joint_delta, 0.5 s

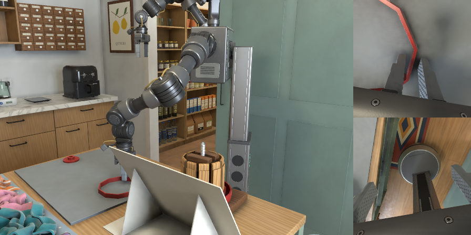R joints 148 -5 -132 100 -31 50 -160, 448 -10 521, 0 0 -100, 0 -100 0, 110. L joints 6 66 -32 89 -65 -23 97, 313 553 31, 0 0 -100, 9 -100 0, 20. Torso joints 908. Base. Camera -219 1647 563, 26 -94 -22, -96 -27 0

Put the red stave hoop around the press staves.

L499498499497504499496480 B500500500
